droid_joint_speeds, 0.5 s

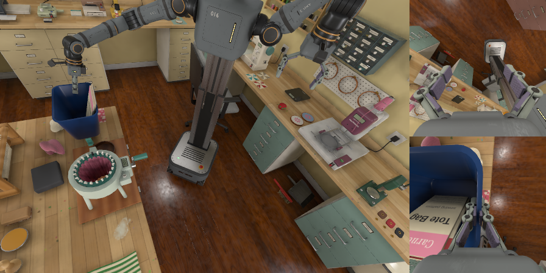R joints 0 62 70 64 -63 -152, 461 -626 1039, 29 -10 -95, -70 -70 -14, 2. L joints 5 147 109 146 -79 11, 402 336 1443, 0 0 -100, 0 -100 0, 106. Torso joints 939. Camera 1027 166 1756, -64 -7 -77, -32 93 18

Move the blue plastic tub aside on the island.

[0.26, -0.31, 0.14, -0.51, -0.27, 0.70, 1.00, 0.01, 0.00, 0.00, 0.00, 0.00, 0.00, 0.00, 0.000]
